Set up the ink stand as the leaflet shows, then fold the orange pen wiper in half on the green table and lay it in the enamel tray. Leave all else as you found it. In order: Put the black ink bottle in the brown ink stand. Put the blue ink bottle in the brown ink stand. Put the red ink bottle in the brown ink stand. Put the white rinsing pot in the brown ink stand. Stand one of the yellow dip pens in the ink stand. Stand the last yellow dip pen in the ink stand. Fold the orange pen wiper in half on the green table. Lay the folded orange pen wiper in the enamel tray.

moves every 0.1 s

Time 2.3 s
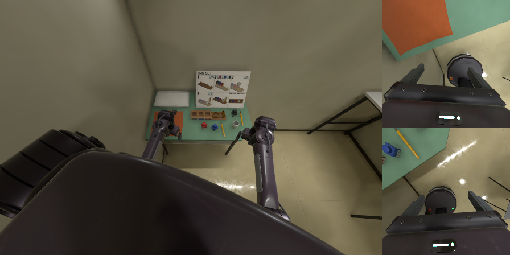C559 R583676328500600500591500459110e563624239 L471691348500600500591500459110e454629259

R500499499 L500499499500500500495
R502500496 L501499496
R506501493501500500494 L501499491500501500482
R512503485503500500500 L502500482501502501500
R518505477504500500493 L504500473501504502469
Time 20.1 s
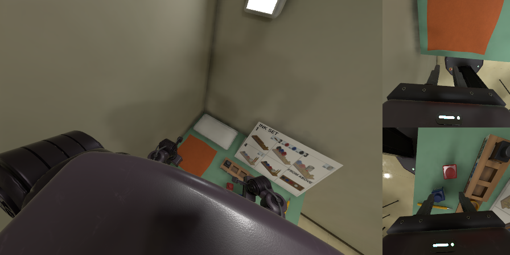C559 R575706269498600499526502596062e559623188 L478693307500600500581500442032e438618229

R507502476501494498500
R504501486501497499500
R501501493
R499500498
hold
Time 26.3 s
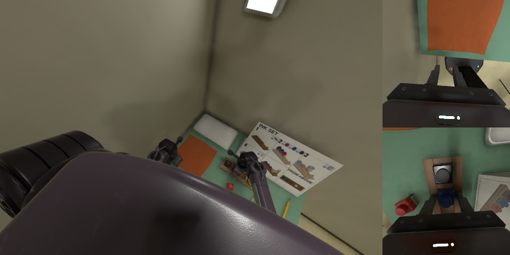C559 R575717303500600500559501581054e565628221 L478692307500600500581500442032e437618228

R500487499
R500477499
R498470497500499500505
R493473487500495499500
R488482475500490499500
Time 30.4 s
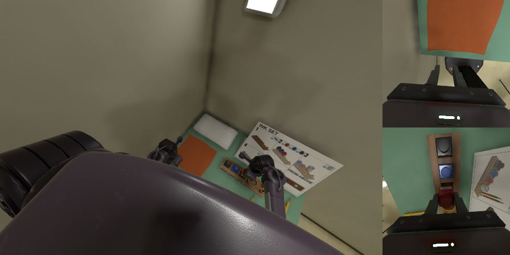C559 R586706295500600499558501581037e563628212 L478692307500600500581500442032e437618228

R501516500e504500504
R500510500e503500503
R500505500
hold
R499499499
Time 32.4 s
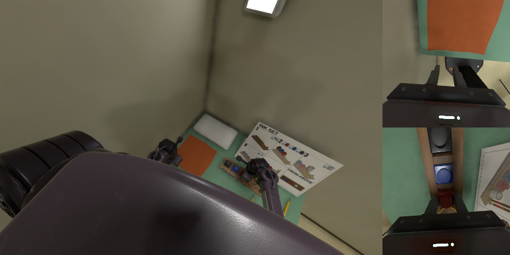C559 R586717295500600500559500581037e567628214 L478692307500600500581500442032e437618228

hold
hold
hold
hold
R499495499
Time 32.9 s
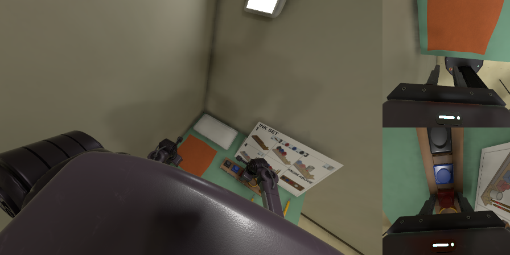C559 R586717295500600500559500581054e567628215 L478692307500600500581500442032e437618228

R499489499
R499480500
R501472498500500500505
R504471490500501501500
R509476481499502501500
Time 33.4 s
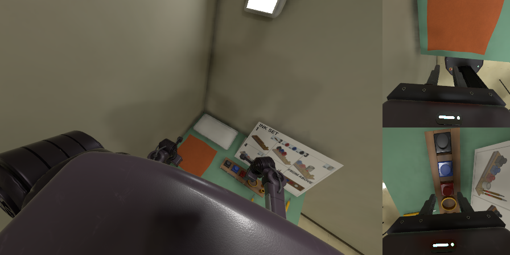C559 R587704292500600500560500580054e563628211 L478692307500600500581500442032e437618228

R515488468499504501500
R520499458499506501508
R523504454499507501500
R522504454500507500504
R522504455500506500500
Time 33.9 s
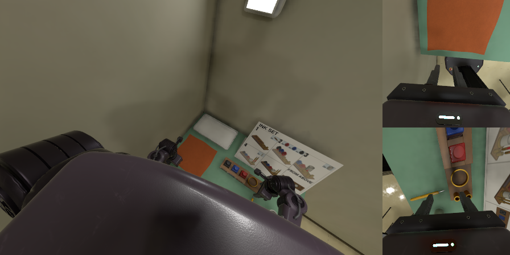C559 R599704269498600499569502573066e554627200 L478692307500600500581500442032e437618228

R523504455500506499503
R522504456501506499500
R521503458501506499500e488496491
R518503464500505499500
R514503470500504499503
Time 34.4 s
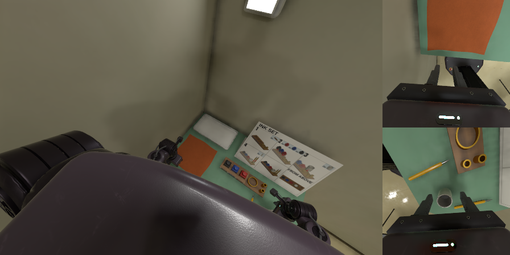C559 R611706248499600500576500565072e549625194 L478692307500600500581500442032e437618229

R509501480
R505500488500502500500
R503500494
hold
hold
hold
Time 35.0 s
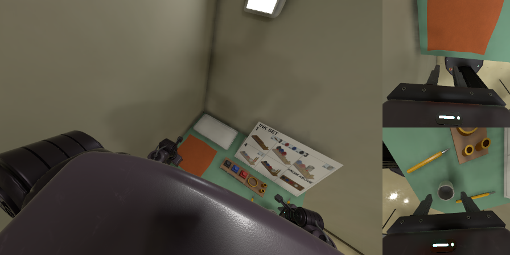C559 R613707243499600500577500563072e548625193 L478692307500600500581500442032e437618229

hold
R499502499
R499507499
R499514500500500499500
R499518500
R499518498
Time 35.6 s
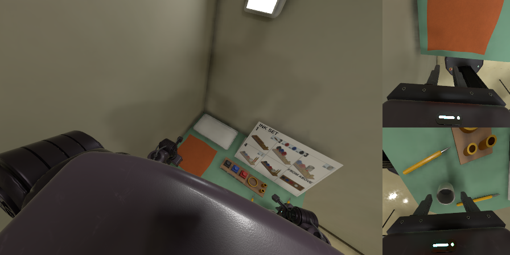C559 R613713243500600500577500563072e552624191 L478692307500600500581500442032e437618229

R499515498500500500463
R499511499
R499507500
hold
hold
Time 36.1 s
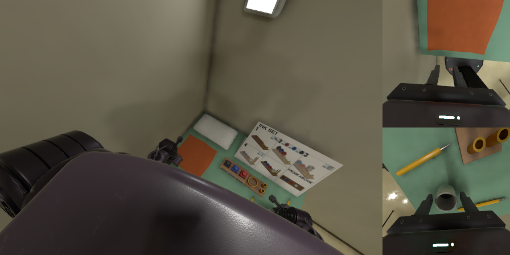C559 R613718243500600500577500563061e555624190 L478692307500600500581500442032e437618229

hold
hold
R499500500
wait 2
R499495500
R499488500
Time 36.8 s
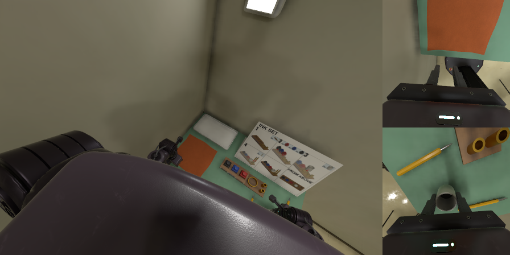C559 R613718243500600500577500563047e554624190 L478692307500600500581500442032e437618229

R499477499
R498468500
R498463504500503500500
R497465509499507500500
R494478516499512500500
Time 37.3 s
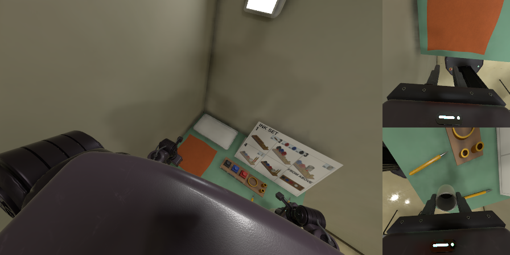C559 R612701245500600500581500559047e545625196 L478692307500600500581500442032e437618229

R492491523500516500500
R492497525500518500500
R492499526500518500500
R492500526500518500500
R491500525500519500500
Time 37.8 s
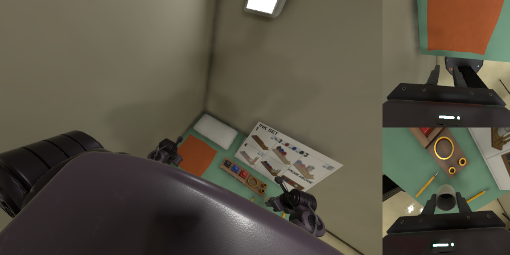C559 R608699259500600499596500529047e546626199 L478692307500600500581500442032e437618229

R491499525501519499500
R492499525501518499500
R492500525500518500500
R491500525500518500500
R491499526500518500500
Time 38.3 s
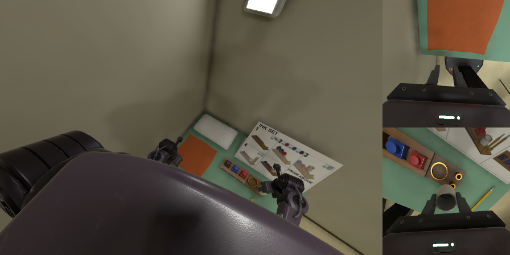C559 R604699273500600499600499493047e550627203 L478692307500600500581500442032e437618229

R492500525500518500500
R493504523501516500500
R494510519501514500500
R495519512500509500500
R497524505500504500500
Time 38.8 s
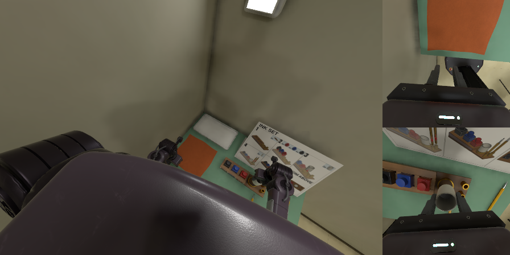C559 R600704284500600499594500466047e555628209 L478692307500600500581500442032e437618228

R499520501
R499513499
hold
hold
R500499500
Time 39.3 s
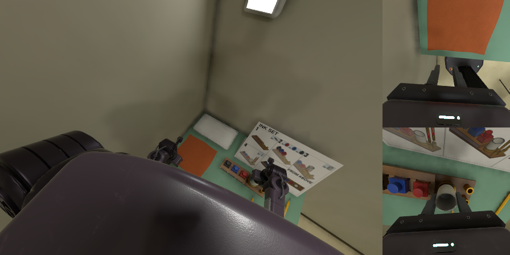C559 R600711285500600499594500465047e556628211 L478692307500600500581500442032e437618228

hold
R500500499500501500500
R500501499
R500502499
R500503500
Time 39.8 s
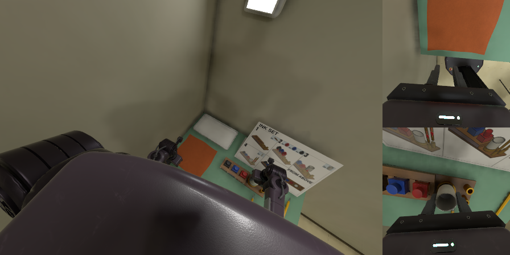C559 R600711285500600499593500464047e556629211 L478692307500600500581500442032e437618228

R499503500
R499503499
R500504498
R500504499
R499504500
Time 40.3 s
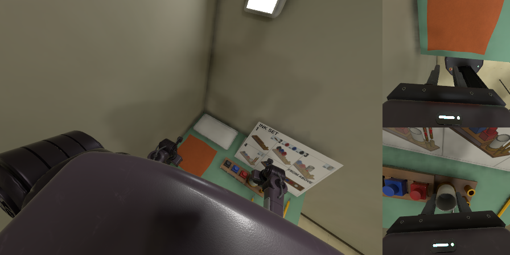C559 R600714285500600499593500464047e556629212 L478692307500600500581500442032e437618228

R499503499
R500503499
R500504499
R500503499500501500517
R499502499
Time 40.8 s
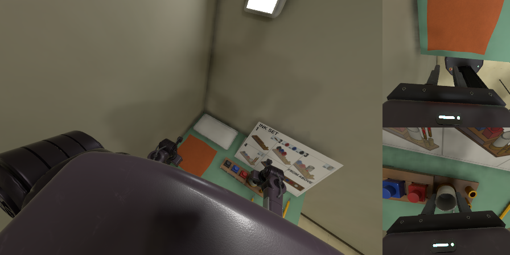C559 R600716285500600499593500464047e557629213 L478692307500600500581500442032e437618228

R499500500
hold
hold
hold
hold
hold
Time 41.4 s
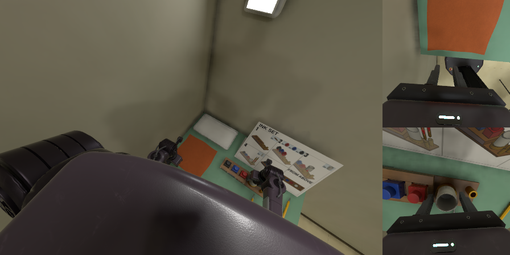C559 R600716285500600499593500463064e557629213 L478692307500600500581500442032e437618228

R500495499
R499490499
R499482499
R499475498501500499495
R497474491
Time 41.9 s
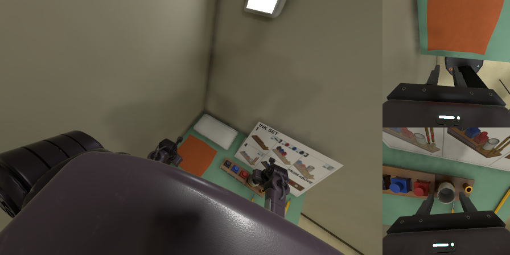C559 R600707284501600500593499463064e555628210 L478692307500600500581500442032e437618228

R494478483501502500482
R491491470501504499500
R489504459501505499482
R487509455501506500500
R487509458500506500492
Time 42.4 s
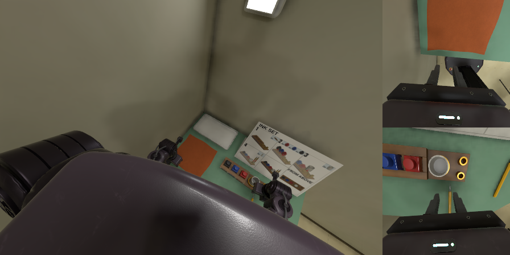C559 R594706265501600502590500455027e544625196 L478692307500600500581500442032e437618229

R489508464499505500500
R492506471499504501500e481492491
R494504480499503501500
R496503488
R498501494500501500500
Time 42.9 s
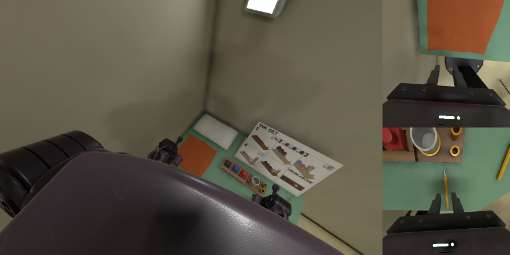C559 R591709254501600500587500450026e536621190 L478692307500600500581500442032e438618229

R500500498500501500503
hold
hold
hold
R499499499500500500494
hold
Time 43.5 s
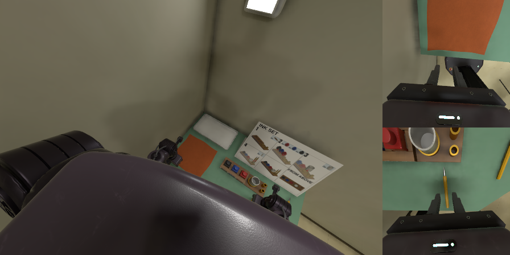C559 R591709254501600500586500450029e536620190 L478692307500600500581500442032e437618229

hold
hold
hold
R500503500499500501500
R500508500497500502500
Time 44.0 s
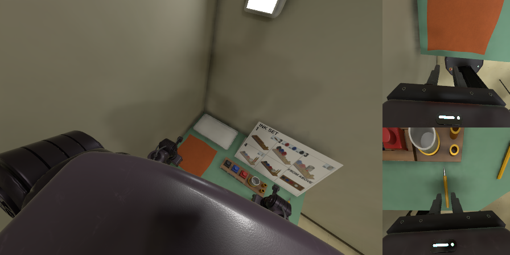C559 R591709254500600500586500450023e536621190 L478692307500600500581500442032e438618229

R500515500493500504500
R500520501490500506500
R500522501490500507500
R500522500491500506500
R500517500494500503500
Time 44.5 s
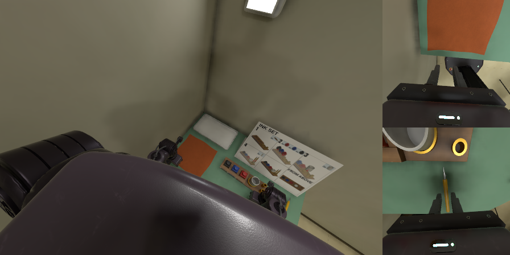C559 R591720254490598483586500450023e546626199 L478692307500600500581500442032e437618228

R500512500497500501500
R499506498
R499502499
hold
hold
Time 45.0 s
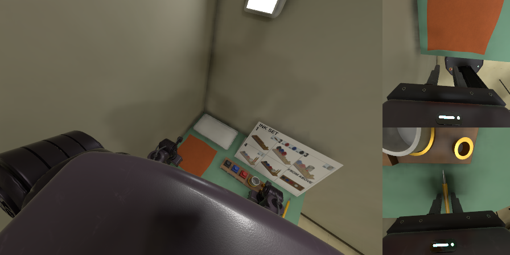C559 R591724254489597480586500450023e549627202 L478692307500600500581500442032e437618229

R500499500501500500477
hold
R499500499500500500500
hold
hold
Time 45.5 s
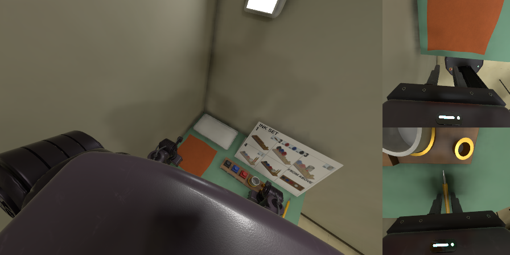C559 R591724254489598481586500450014e549627202 L478692307500600500581500442032e437618229

hold
hold
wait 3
R500494500502500499500
R500488500503500498500
R500478500506500496500
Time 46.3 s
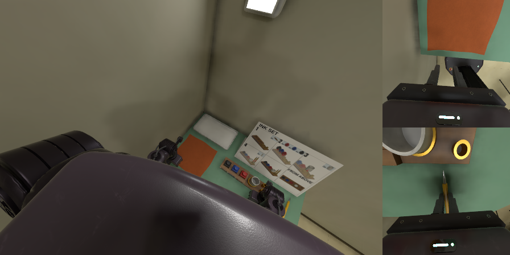C559 R591721254490598483586500450010e547626200 L478692307500600500581500442032e437618228

R501469501510500494500
R503466503512500492500
R505467506513501490500
R507475508514502488500
R510485509513502486500
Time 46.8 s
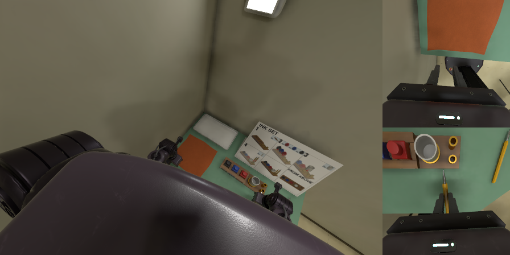C559 R594705257507600506586497448010e536620188 L478692307500600500581500442032e438618229

R511490509513502486500
R512491509513502487500
R511491510514502487500
R511491510514502487500
R510491509514502487500
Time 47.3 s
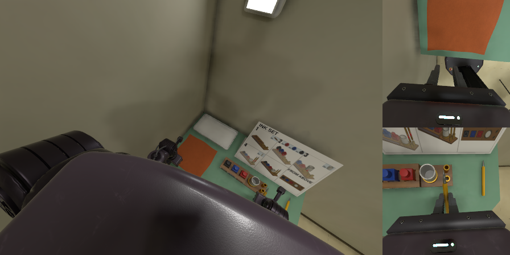C559 R600700263532590530582490443010e534615180 L478692307500600500581500442032e437618229

R510490510514501488500
R510490509515500489500
R510490509515500489500
R510489510516499489500
R510488510516499490500
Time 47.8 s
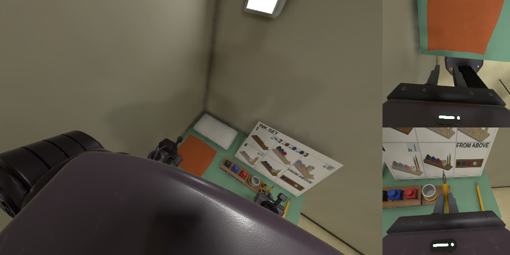C559 R606694269550569553579490440010e532612177 L478692307500600500581500442032e438618229

R510489509516498491500
R509489510516498491500
R509488510517497491500
R509488510517497492500
R509490510516497493500
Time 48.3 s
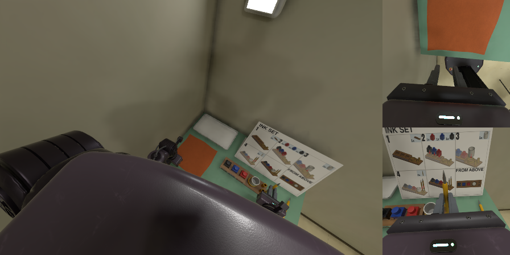C559 R611688275556540573580496441010e536613177 L478692307500600500581500442032e438618229

R508493510515497494500
R508502510511497496500
R507511509506498497500
R505513507
R503510504
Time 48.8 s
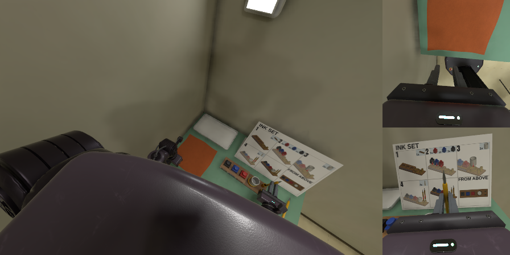C559 R615690280555522581583500444010e542619182 L478692307500600500581500442032e437618229

R501505502
hold
R499500499
hold
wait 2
R499500499501500500500
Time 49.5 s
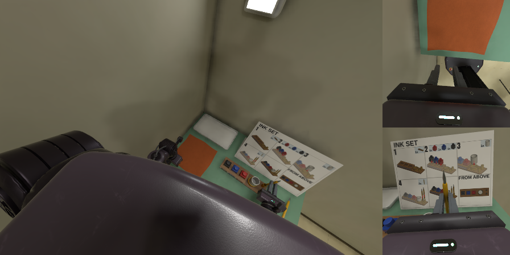C559 R616692281555523580583500444010e543620183 L478692307500600500581500442032e437618229

R500502499
R500503500501501500500
R500504500
R499505499
R500504499
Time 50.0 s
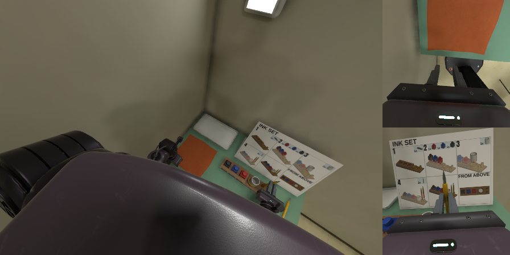C559 R616694281556522580582501443010e544620185 L478692307500600500581500442032e437618229

R500505500
R500505500
R499505499
R499505499
R500505500
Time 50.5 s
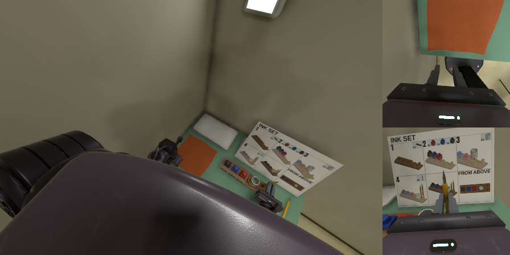C559 R616697280556522580582501443010e545621186 L478692307500600500581500442032e437618229

R500505500
R499505499
R499505499
R500505500
R500505500
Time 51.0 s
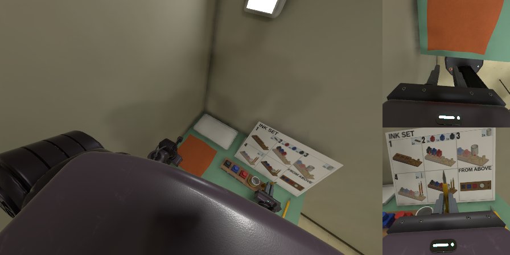C559 R616700281556522580582501443010e546622188 L478692307500600500581500442032e437618229

R499505499
R499504499500500500516
R500502500
hold
hold
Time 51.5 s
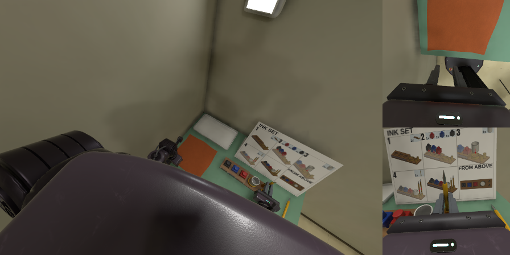C559 R616702281556522580582501443014e547623190 L478692307500600500581500442032e437618229

hold
hold
hold
hold
R496498495
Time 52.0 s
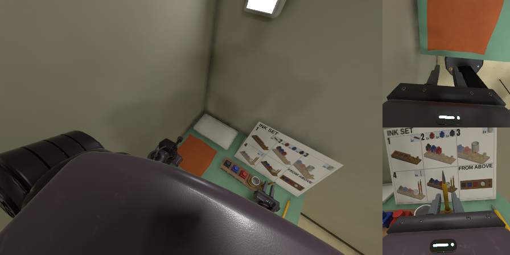C559 R616702281556522580582501443026e547623190 L478692307500600500581500442032e437618229

R493497490
R488494482
R484492476499500500500
R488494476495502501500
R496497480491504502500
